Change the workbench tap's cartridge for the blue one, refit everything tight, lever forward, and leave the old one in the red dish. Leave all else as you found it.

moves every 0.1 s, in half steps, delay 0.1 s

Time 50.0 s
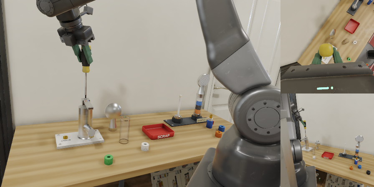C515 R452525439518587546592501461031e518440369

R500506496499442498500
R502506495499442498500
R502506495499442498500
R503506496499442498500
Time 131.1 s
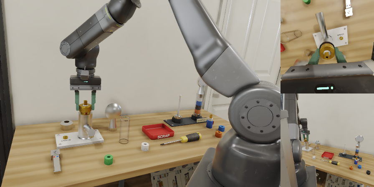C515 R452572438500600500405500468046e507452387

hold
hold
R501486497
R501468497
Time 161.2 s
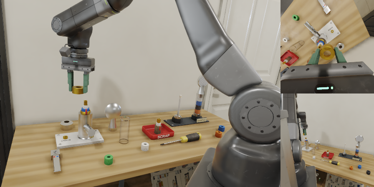C515 R446553439499600500400499507046e510449384

R530486493502436499500
R521524493499456498500
R511560494499476498500
R504580495500492500500
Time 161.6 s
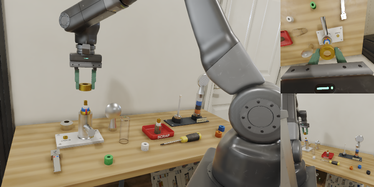C515 R452552438500600500407500464046e515445382

R501570497
R501546497
R503520496
hold
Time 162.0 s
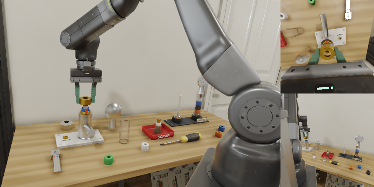C515 R452565438500600500407500463046e510449385

hold
hold
R500502496
R500504496
R500506496
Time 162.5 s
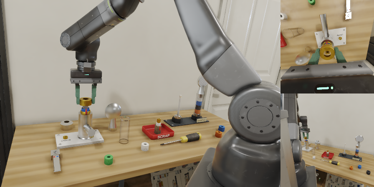C515 R452565438500600500407500463046e510450385

R500510496
R500516496
R500522496
R501524497
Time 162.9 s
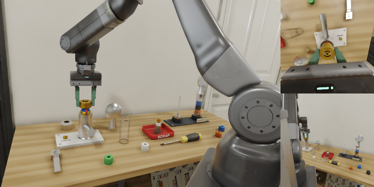C515 R452568438500600500407500463046e509451386

R503524496
R503518496
R501510497
R500504496
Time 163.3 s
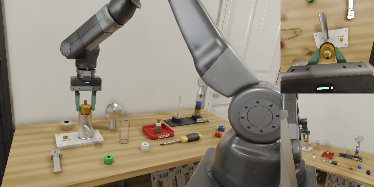C515 R452572438500600500407500463046e507452387

hold
hold
R500504496502548499500
R498504496500596500500
R498504496500616500500
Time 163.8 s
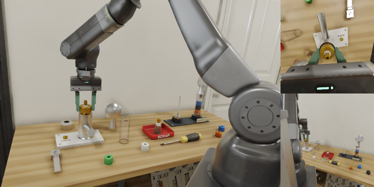C515 R452572438500600500403500476046e507453387

R498504496500620500500
R498504496500622500500
R499504498500622500500
R499504498500622500500
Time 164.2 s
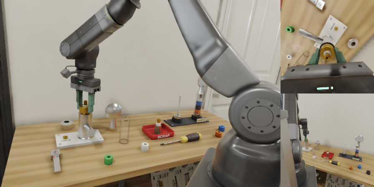C515 R452572438500600500419500559046e506453387

R499504498500622500500
R501504497500622500500
R501504497500622500500
R501504497500622500500
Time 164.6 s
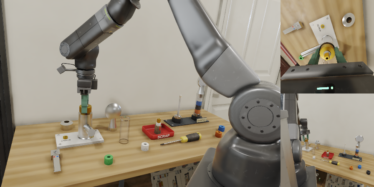C515 R452572438500600500495500600046e506453387

R501504497500622500500
R501504497500622500500
R501504497500622500500
R503504496500622500500
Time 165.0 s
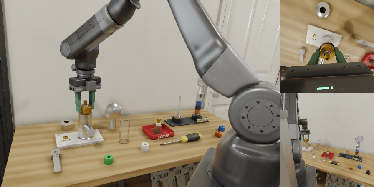C515 R452573438500600500575500566046e506453387

R503504496500622500500
R503504496500622500500
R503504496500622500500
R502504495500622500500
